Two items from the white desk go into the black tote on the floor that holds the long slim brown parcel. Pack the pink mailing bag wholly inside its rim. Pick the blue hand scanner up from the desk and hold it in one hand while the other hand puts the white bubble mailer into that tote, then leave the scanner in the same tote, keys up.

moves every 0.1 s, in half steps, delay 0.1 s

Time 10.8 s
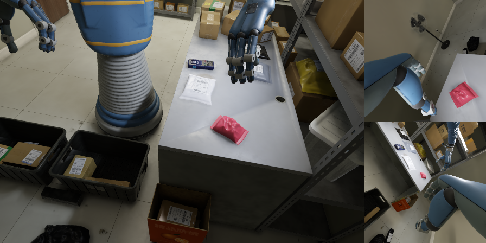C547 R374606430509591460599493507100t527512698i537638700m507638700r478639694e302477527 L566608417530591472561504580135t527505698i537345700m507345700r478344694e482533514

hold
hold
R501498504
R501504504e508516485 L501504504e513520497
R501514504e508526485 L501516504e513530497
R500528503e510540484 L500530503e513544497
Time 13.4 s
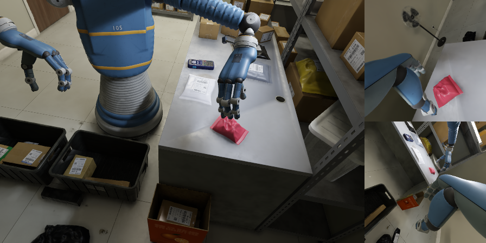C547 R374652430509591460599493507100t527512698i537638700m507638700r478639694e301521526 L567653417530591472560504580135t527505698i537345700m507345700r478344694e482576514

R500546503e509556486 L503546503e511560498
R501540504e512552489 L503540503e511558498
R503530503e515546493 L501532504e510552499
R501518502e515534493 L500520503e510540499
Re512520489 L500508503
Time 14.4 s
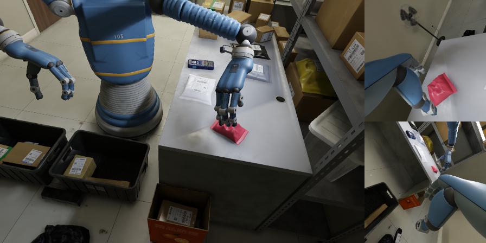C547 R374662430509591460599493507100t527512698i537638700m507638700r478639694e302533527 L567663417530591472560504580135t527505698i537345700m507345700r478344694e482589514

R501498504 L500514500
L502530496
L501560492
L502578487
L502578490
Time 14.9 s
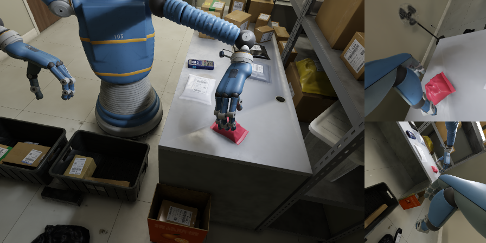C547 R374662430509591460599493507100t527512698i537638700m507638700r478639694e302533527 L567670416530591473560504580135t527505698i537345700m507345700r478344694e483591514

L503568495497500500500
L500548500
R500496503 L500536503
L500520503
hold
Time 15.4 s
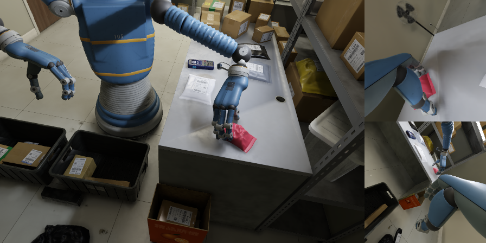C547 R374662430509591460599493507100t527512698i537638700m507638700r478639694e302533527 L567683415530591472560505580135t527505698i537345700m507345700r478344694e484598512

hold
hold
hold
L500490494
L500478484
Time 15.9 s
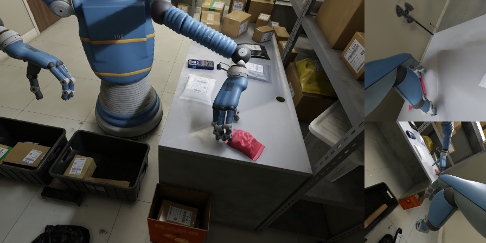C547 R374662430509591460599493507100t527512698i537638700m507638700r478639694e302533527 L567684415530591472560504580135t526506698i537345700m507345700r478344694e484598512

L505460466497500500500
L513450454
L535458443496498498500
L554476440496498498500
L565498444495498497500
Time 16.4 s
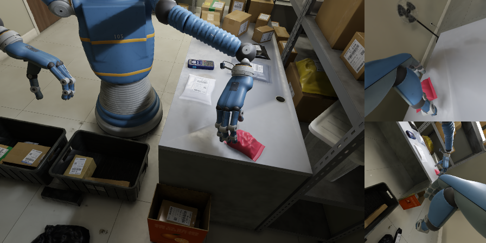C547 R374662430510591460599493507100t527512698i537638700m507638700r478639694e302533527 L570676405531591473560504580135t527506698i537345700m507345700r478344694e490598512

L563512451
L546522465
L530530479
L513532491
L506528495
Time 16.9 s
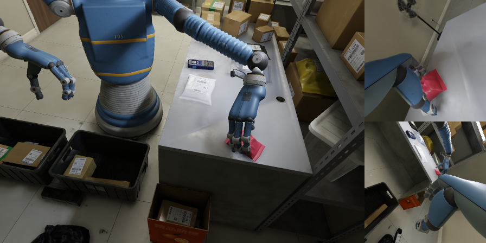C547 R374662430510591460599493507100t527512698i537638700m507638700r478639694e302533527 L581681396532591473560503580135t527506698i537345700m507345700r478344694e510608515

L502518499
hold
hold
Lt500497500i500504500m500504500r500504500
Lt501489500i500512500m500512500r500512500
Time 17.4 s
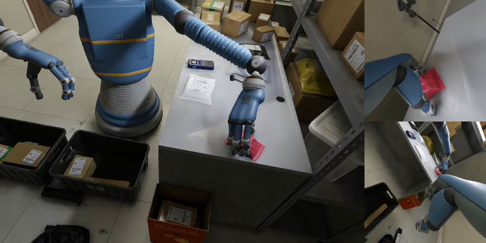C547 R374662430509591460599493507100t527512698i537638700m507638700r478639694e302533527 L581684395533590471560504580135t526506698i537345700m507345700r478344694e511610515

Li500511500m500512500r500512500
Lt501488500i500511500m500512500r500512500
Lt501488500i500512500m500512500r500512500
Lt501488500i500512500m500512500r500512500
L498502504t502488500i500512500m500512500r500512500
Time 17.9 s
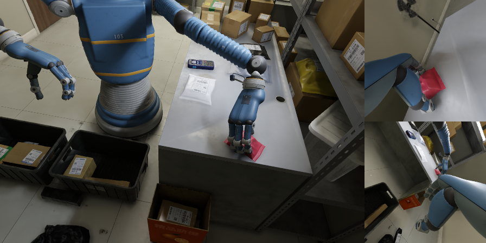C547 R374662430509591460599493507100t527512698i537638700m507638700r478639694e302533527 L582684395533590471560504580102t525492698i537363700m507364700r478364694e511610515

Lt502488500i500512500m500512500r500512500
Lt502488500i500512500m500512500r500512500
Lt502488501i501512500m500512500r500512500
Lt501500501i501512500m500506500r500505500
Lt501502500i501511500m500506499r500504500
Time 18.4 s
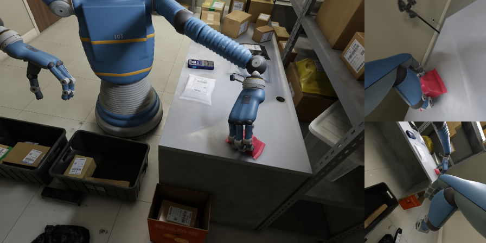C547 R374662430509591460599493507100t527512698i537638700m507638700r478639694e302533527 L581683395532590470560505580077t525482698i537377700m507381700r478383694e511610515

Li500506499m500506499
L501504507500500500500t501497499i500502499m500502499r500504500
Lt501490500i500505499m500502499
Lt502485500i500508499m500503499r500503500
Lt502483500i500510499m500505499
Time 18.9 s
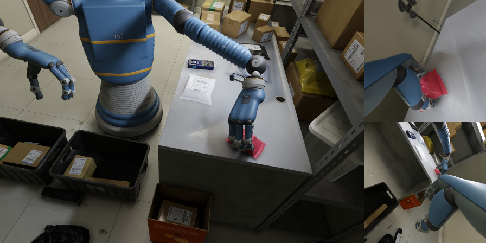C547 R374662430509591460599493507100t527512698i537638700m507638700r478639694e302533527 L581683395532590470560505580077t525485698i537381700m507382700r478386694e510610515

Lt502484499i500509499m500506499r500502500
Lt502485499i500509499m500506499r500503500
L500504503t502486499i500509499m500506499r500504500
Lt501486499i500510499m500506499r500505500
Lt501486499m500506499
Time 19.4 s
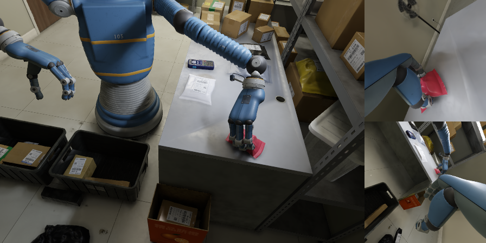C547 R374662430509591460599493507100t527512698i537638700m507638700r478639694e302533527 L581683395532590470560505580064t526477698i536387700m507387699r478390694e511610515

L500504506t501486499i500509499m500506499r500504500
Lt501486499i500509499m500506499
Lt501485498i501510498m500507499r500503499
L500502506r500503499
L499490508i500510499m500506499r500504500
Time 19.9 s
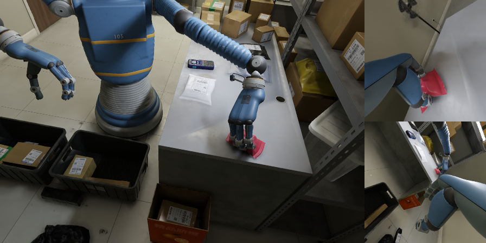C547 R374662430509591460599493507100t527512698i537638700m507638700r478639694e302533527 L581683395532590470560506580058t526473698i537390700m507390700r478394694e511610515

L498474513t501487499i500509499m500506499
L492442518t501489499r500503500
L486412523t500490500r500503499
L465398530498500501500t500492500i500506499r500503499e456452496
L444404536498500504500t499492499i500505499
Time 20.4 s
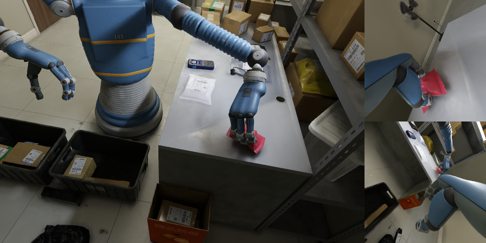C547 R374662430509591460600493507100t527512698i537638700m507638700r478639694e302533527 L580674398532590469560506580057t527474698i537392700m507392700r478397694e507604515

L412432539499500508500t500492499m500504499
L392458541501498510500t500492499i500504499r500502500
L377482541502498511500t500492499
L373492539501498513500
L371496538502498514500e401464512
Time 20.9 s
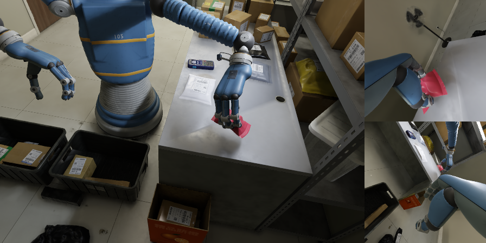C547 R374662430509591460600493507100t527512698i537638700m507638700r478639694e302533527 L560663406527590466558513580061t527478698i537391700m507392700r478399694e484591514

L373498539502498514500e419440526
L373498539502500514500t500489499i500506499e439412540
L371496541500500516500e461392553
L370494539500500516500t500488499e477390559
L368496538500500516500e484398561
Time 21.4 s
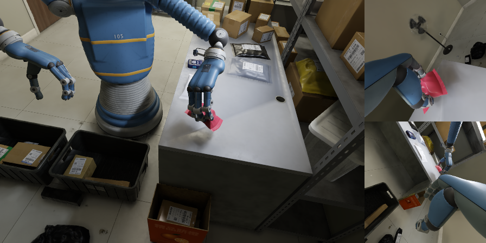C547 R374662430509591461599493507100t527512698i537638700m507638700r478639694e302533527 L532663414520591463555521581060t527478698i537391700m507392700r478399694e463575521

L367496539500502516500t500489500e487414559
R501496502 L370496539500502516500e493422556
L371496541499502517500e509424559
L373496539499500517500t499490499i500505499e526424560
L373496539499500517500t499491499e541426560
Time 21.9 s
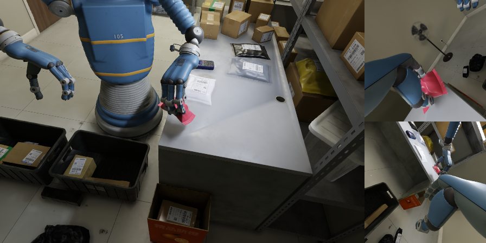C547 R374662430509591461599493507100t527512698i537638700m507638700r478639694e302533527 L503664422511592461552528581060t527477699i537391700m507392700r478399694e457553536

L371496538499500517500e551434556
L373502539499502517500t500491499i500504499e559444547
L373510539498502515500e561458537
L377524541499500514500i500505499e557474522
L379536541502500514500t500489499e548488506
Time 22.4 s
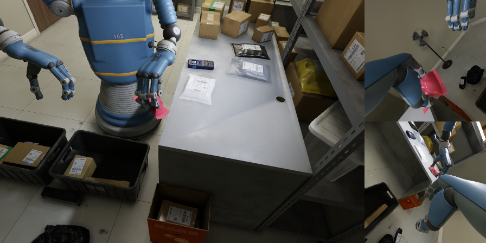C547 R374662430509591460599493507100t527512698i537638700m507638700r478639694e303533527 L474665429503591459548534581062t527479698i537390700m507392700r478399694e463538550

L388556542505498512500t500488499i500506499e539504487
L398570541506498510500e533518471
L412588539509496508500e531534457
L425600536511496506500e529546445
L438610533511496504500t500489499e534558436
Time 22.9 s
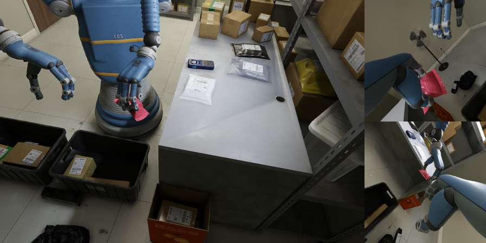C547 R374662430509591460599493507100t527512698i537638700m507638700r478639694e302533527 L451680438499593463542534584061t527478698i537391700m507392700r478399694e466538549

L451616529513494502500t500490499e536568429
L465622527513494499500i500505499e541576425
L474624525514494498500e544584422
L480626523514494498500e535590424
L481626521514494498500e526596427
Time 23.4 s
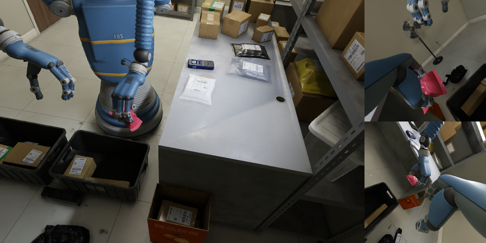C547 R374662430509591460599493507100t527512698i537638700m507638700r478639694e302533527 L442707444501596472538525589061t527478698i537391700m507392700r478399694e471551536

L481628521513494497500e515600432
L481626521513494497500e520606435
L481626521513492497500e518612439
L481626521513492497500e522614443
L481626521513492497500e514618448
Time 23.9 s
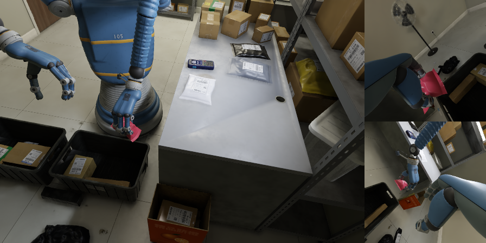C547 R374662430510591460599493507100t527512698i537638700m507638700r478639694e302533527 L438736449505599484533514593061t527478698i537391700m507392700r478399694e475572522

L481628521512494495500e509624452
L481628521512494495500e511628458
L481628521513494497500e524636463
R512496508500496500500 L483626520511492498500e522638470
R527494516500492500500 L485626519511492498500e513634478
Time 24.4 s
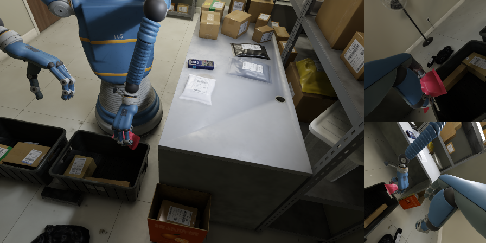C547 R374662430510591460599493507100t527512698i537638700m507638700r478639694e302533527 L433766454509599496528501596060t527478698i537391700m507392700r478399694e477597512

R554490532499486498500 L483626517509494498500e505636485
R579488545497480500500e514504488 L486628515507494496500e506642492
R600486557497476500500e538496480 L489630512506496498500
R611486560497472500500e548494476 L492630509e502646506
R615486562499472498500e554496474 L497630505500498500500e510652515
